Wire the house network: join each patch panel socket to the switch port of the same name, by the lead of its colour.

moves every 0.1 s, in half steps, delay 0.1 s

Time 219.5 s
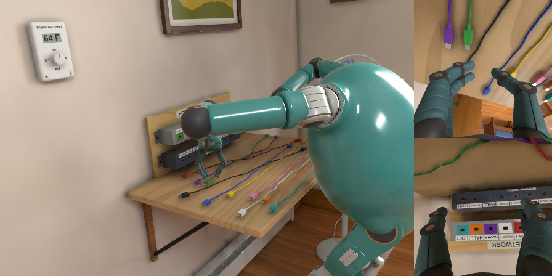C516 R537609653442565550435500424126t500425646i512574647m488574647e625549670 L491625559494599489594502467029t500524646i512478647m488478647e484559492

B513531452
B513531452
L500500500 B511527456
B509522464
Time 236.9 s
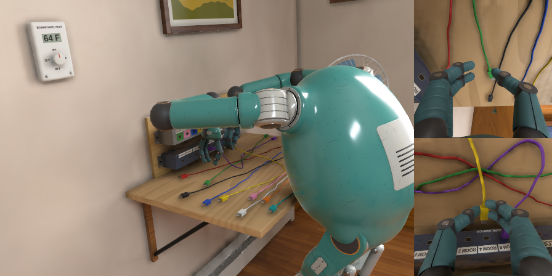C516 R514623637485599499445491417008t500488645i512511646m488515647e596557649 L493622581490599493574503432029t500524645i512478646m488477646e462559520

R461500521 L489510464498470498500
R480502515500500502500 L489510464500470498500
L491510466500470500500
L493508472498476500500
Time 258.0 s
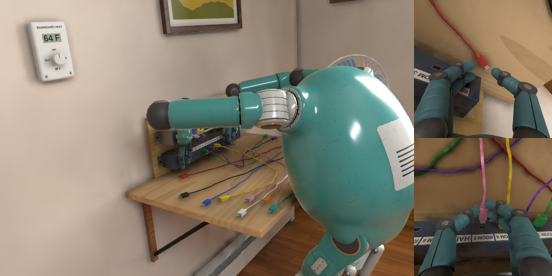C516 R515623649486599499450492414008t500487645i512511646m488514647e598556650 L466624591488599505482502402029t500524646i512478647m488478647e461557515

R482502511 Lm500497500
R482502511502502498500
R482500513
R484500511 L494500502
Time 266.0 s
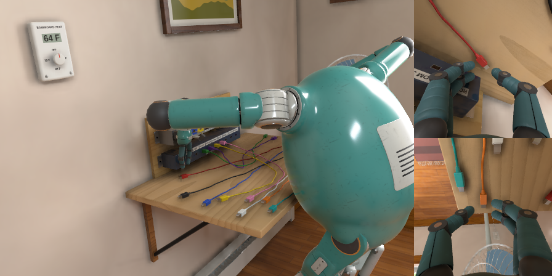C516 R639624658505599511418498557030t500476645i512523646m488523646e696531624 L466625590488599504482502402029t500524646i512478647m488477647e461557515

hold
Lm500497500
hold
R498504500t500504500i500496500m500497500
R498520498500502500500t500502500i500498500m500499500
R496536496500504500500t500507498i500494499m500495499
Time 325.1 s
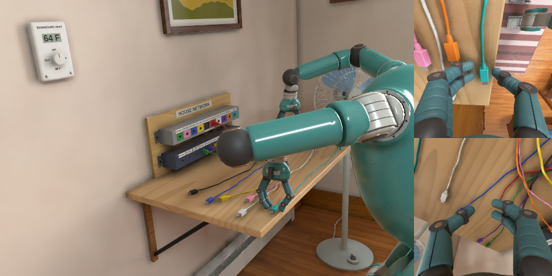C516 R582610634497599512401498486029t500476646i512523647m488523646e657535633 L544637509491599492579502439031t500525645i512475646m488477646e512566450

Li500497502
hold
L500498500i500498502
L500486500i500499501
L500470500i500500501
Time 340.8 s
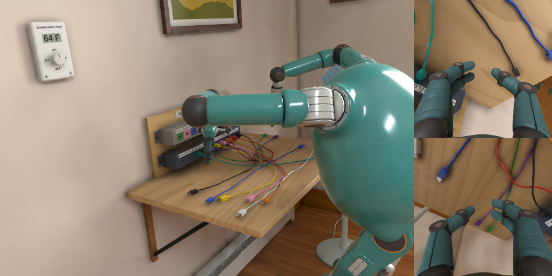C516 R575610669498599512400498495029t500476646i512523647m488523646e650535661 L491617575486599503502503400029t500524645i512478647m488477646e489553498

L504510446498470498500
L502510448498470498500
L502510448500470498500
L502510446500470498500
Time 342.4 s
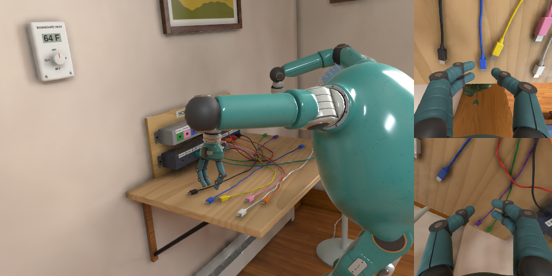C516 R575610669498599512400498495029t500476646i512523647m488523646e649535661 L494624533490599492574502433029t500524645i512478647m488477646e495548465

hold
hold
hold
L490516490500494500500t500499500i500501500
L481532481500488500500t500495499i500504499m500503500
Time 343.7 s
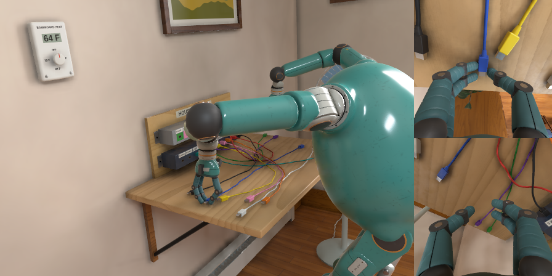C516 R575610669498599512400498495029t500476646i512523647m488523646e649535661 L489637528491599491580502440016t500517644i512484645m488483646e495552463

Lt500504501i500496502
hold
Lt500503501i500496502
Lt500503501i500495502
L502502502
L508502510
L515502520i500495502
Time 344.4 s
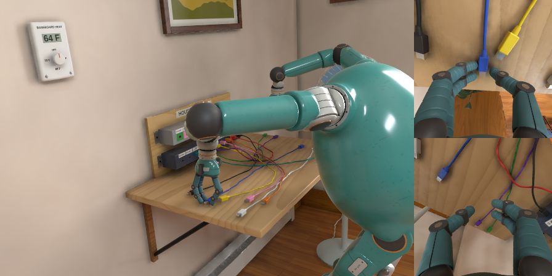C516 R575610669498599512400498495029t500476646i512523647m488523646e649535661 L490637528491599491580502440022t500521646i512482647m488481646e495552464

L519502525
L519502523i500496501
L512502514t500499500
hold
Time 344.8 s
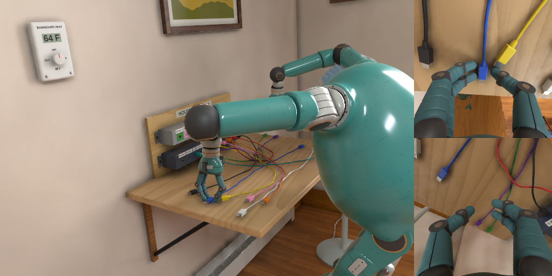C516 R575610669498599512400498495029t500476646i512523647m488523646e649535661 L493636533491599491580502440024t500522646i512480647m488481646e494554467

Lt500498499i500498500
Li500499500
Lt500499500
L500502502
Li500500501
hold
Lt500496500i500504500m500503500
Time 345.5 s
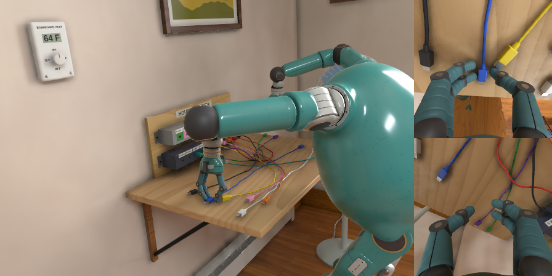C516 R575610669498599512400498495029t500476646i512523647m488523646e649535661 L493636533491599491580502440022t500520646i512480647m488481646e493554467

L500502502t500495500i500506500m500504500
L498502502t500495500m500504500
Lt500495500i500506500m500504500
Lt500495500i500506500m500505500
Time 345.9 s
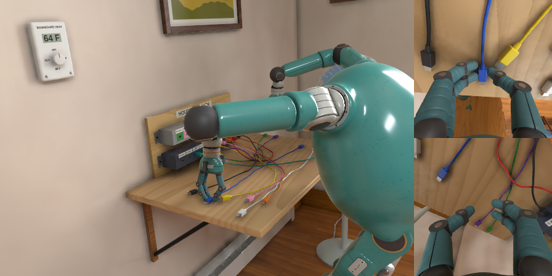C516 R575610669498599512400498495029t500476646i512523647m488523646e649535661 L493636533491599492580502440013t500515646i512484647m488484647e493554468

Lt500500499i500506500m500499500
Li500506500m500499500
Lt500498499i500501499m500502499
Lt500491498i500504498m500507498
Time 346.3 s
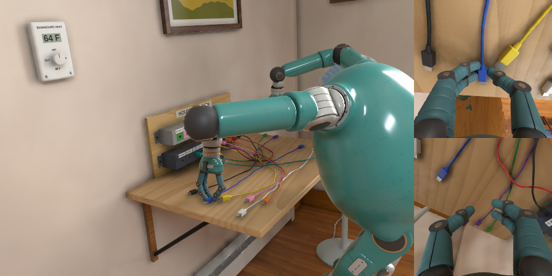C516 R575610669498599512400498495029t500476646i512523647m488523646e649535661 L493636533491599492580502440012t500515645i512488647m488484647e493554468

Lt500485495i500508496m500511496
Lt500482492i500513495m500514495
L500500500
hold
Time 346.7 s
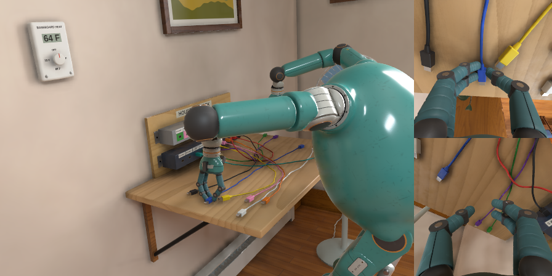C516 R575610669498599512400498495029t500476646i512523647m488523646e649535661 L493637533491599491580502440008t500512645i512488646m488485647e493554468

hold
L494482504500508500500
L490466512500518500500
L491468522500526500500e496484512
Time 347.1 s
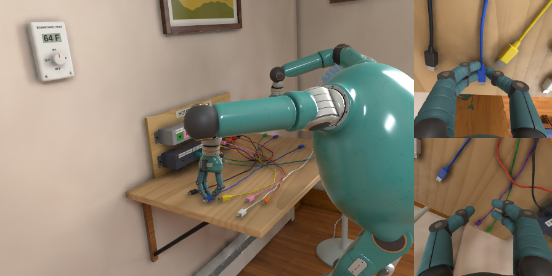C516 R574610669498599512400498495029t500476646i512523647m488523646e649535661 L492633534491599492576502435008t500512645i512488647m488485647e493553468

L495482530500532500500
L497492536500536500500
L497496540500536500500
L497500540500536500500
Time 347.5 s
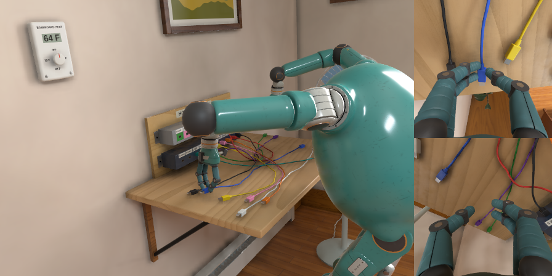C516 R574610669498599512400498495029t500476646i512523647m488523646e650535661 L491630542489599494557502418008t500512645i512488647m488485647e492553473

L497500538500536502500
L497500538500536502500
L497500538500538500500
L499500538500538500500
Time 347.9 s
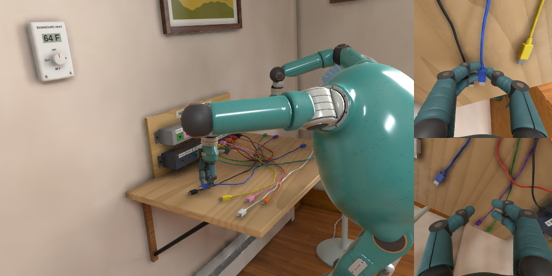C516 R575610669498599512400498495029t500476646i512523647m488523646e650535661 L490630550488599497532501405008t500512645i512488647m488485647e490555480

L501500536502536500500
L503502534502536500500
L503502534500536500500e497500526
L503502534500536500500
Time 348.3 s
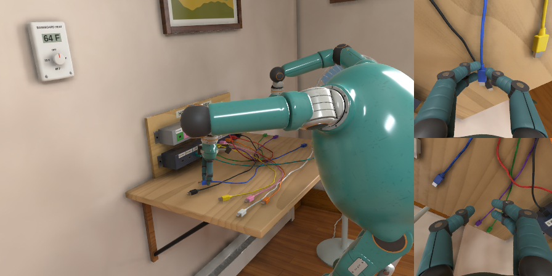C516 R574610669498599512400498495029t500476646i512523647m488523646e649535661 L491631558488599501505502400008t500512645i512488647m488485647e489556485

L503500534500536500500
L505502532500538500500
L503502532500538502500
L503502532502536502500
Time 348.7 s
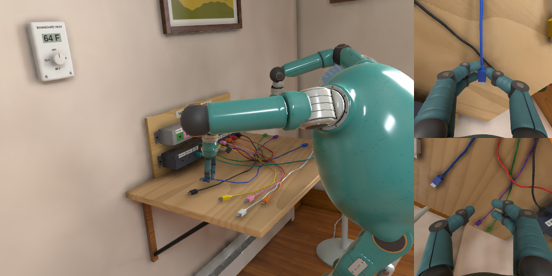C516 R574610669498599512400498495029t500476646i512523647m488523646e649535661 L491631565488599504477502403008t500512645i512488647m488485647e489557490

L505500534502536500500
L503498538500536500500
L504496546500536500500
L500490564500532500500
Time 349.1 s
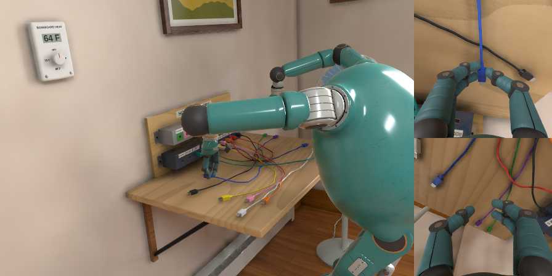C516 R575610669498599512400498495029t500476646i512523647m488523646e649535661 L492631574490599508451502413008t500512645i512488647m488485647e489559497

L495482584500526500500
L487472590504520498500e508494574
L479466585508514496500e510490564
L466472569508510494500
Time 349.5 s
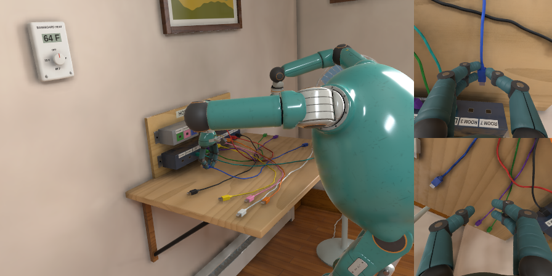C516 R575610669498599512400498495029t500476646i512523647m488523646e649536661 L489626592494599511438505422008t500512645i512488647m488485647e491558512

L460480557508510494500
L461494541
L469500529
L482502513
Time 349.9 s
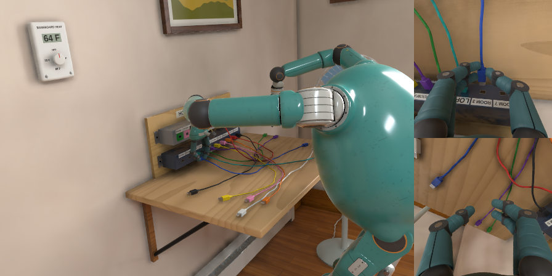C516 R574610669498599512400498495029t500476646i512523647m488523646e650536661 L481623602497599514435509425008t500512645i512488647m488485647e493559520

hold
L500500500
hold
hold
L492502504500500502500
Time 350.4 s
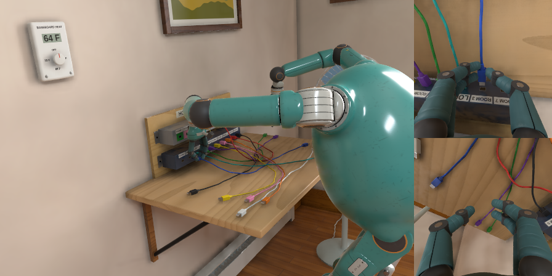C516 R574610669498599512400498495029t500476646i512523647m488523646e650536661 L481623603497599515435509425008t500512645i512488647m488485647e493559520

L484502511498500504500
L484502513
L484500513498500502500
L486500510
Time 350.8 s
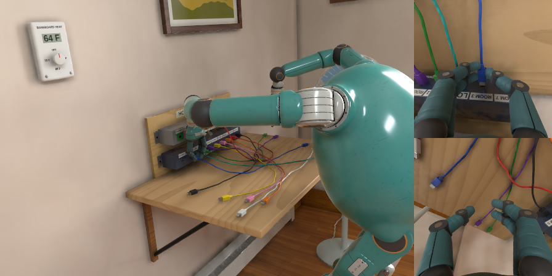C516 R575610669498599512400498495029t500476646i512523647m488523646e650536661 L478624604495599514435507424008t500512645i512488647m488485647e495560524

L486500510
hold
hold
hold
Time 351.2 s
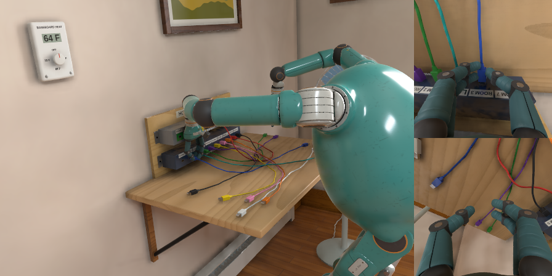C516 R575610669498599512400498495029t500476646i512523647m488523646e650536661 L476624606495599513435507425008t500512645i512488647m488485647e496560526

L486500508
L480500513
L477498517
L475500519
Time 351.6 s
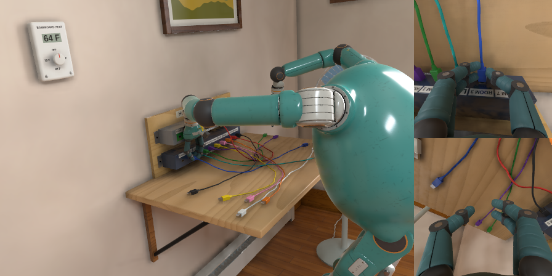C516 R575610669497599512400498495029t500476646i512523647m488523646e650536661 L476624606496599512435507425008t500512645i512488647m488485647e497560528

L480502515
hold
hold
hold
L488502508
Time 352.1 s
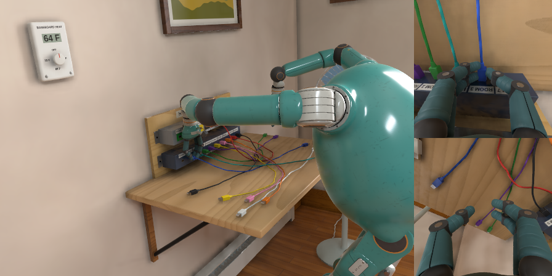C516 R575610668497599512400498495029t500476646i512523647m488523646e650536661 L475624607496599512434506425008t500512645i512488647m488485647e497560529

L492502504
L498502500
L502502498502498502500
L502502498
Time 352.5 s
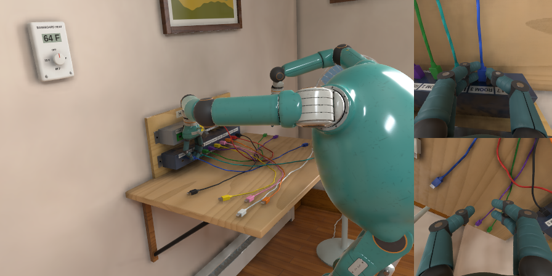C516 R575610669498599512400498495029t500476646i512523647m488523646e650536661 L475624607495599513435507424008t500512645i512488647m488485647e496560527

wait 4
Lt500487493i500510495m500512495
Lt500496497i500502498m500504497
Lt500508500i500493500m500496499
Lt500511501i500489501m500493500
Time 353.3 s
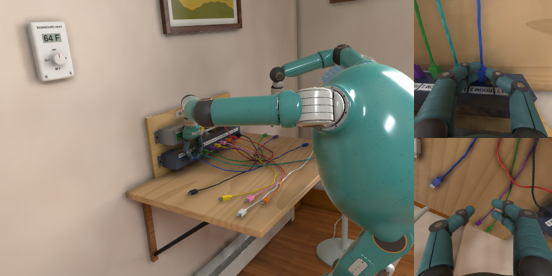C516 R575610669498599512400498495029t500476646i512523647m488523646e650536661 L475624607495599513435507424010t500513645i512488646m488484646e496560527

Lt500512501i500489501m500493500
Lt500506500i500494500
Lt500502500m500498500
hold
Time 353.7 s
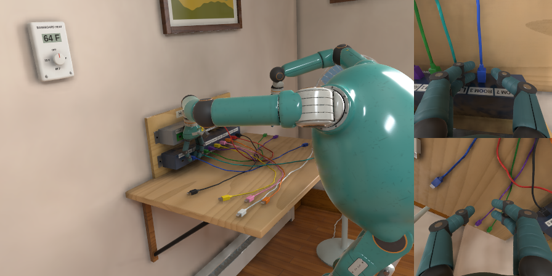C516 R574610669498599512400498495029t500476646i512523647m488523646e650536661 L475624606495599513435507424029t500524645i512477646m488477646e496560526

hold
hold
L502488496
L508466490e494476486
L517456473500492500500e487468468
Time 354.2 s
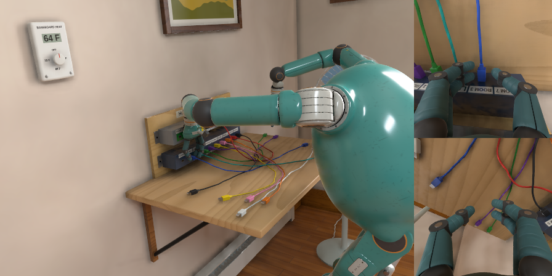C516 R574610669498599512400498495029t500476646i512523647m488523646e650535661 L476620605495599513435507424029t500524645i512477646m488477646e495558525

L526462453498478500500
L530478437498470500500
L528488431498466500500
L524498431500464498500
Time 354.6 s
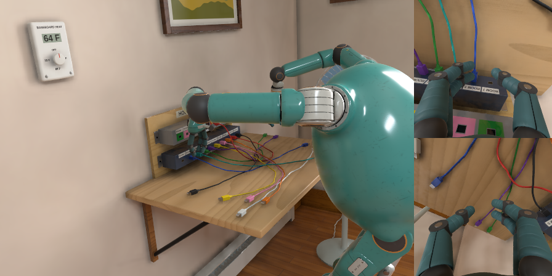C516 R574610669498599512400498495029t500476646i512523647m488523646e649535661 L482615593491599511452505413029t500524645i512477646m488477646e491553512

L520504435500466498500
L516508435498468498500
L514508438498470498500
L514510438498468498500e496488450
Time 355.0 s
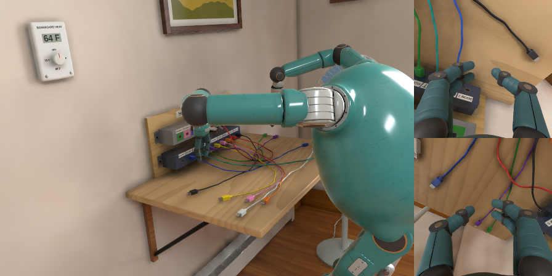C516 R575610669498599512400498495029t500476646i512523647m488523646e650535661 L485616579489599509474506404029t500524645i512477646m488477646e489552499

L512508438498468498500
L512508438498470498500
L512508438498470500500
L514510438498468500500
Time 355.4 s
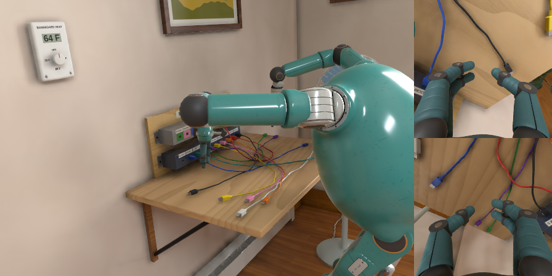C516 R575610669498599512400498495029t500476646i512523647m488523646e650536661 L488618565488599505498505400029t500524645i512477646m488477646e489550488

L514508438498468498500
L514508438498470498500
L514510438498470498500
L512508440498470500500
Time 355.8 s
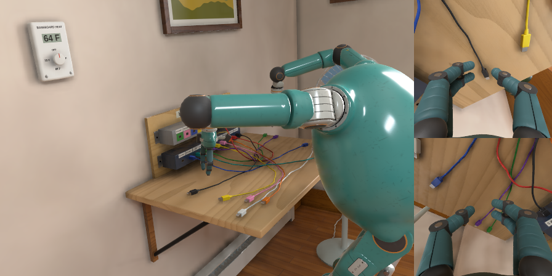C516 R575610669498599512400498495029t500476646i512523647m488523646e650536661 L491619552488599501521504402029t500524645i512477646m488477646e491549477

L512508438498468500500
L512508440500470498500
L514510438500470498500
L514508438498470500500
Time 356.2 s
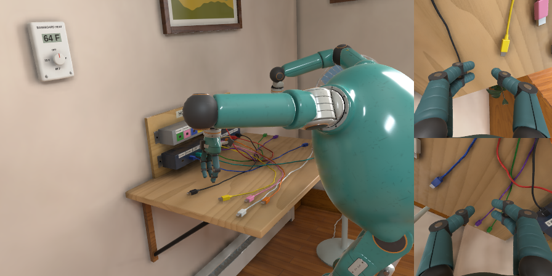C516 R574610669498599512400498495029t500476646i512523647m488523646e650536661 L494621538488599498543504410029t500524645i512477646m488477646e494546466

L512508438498468500500
L512508440498470498500
L514510438498470498500
L512510438498470500500
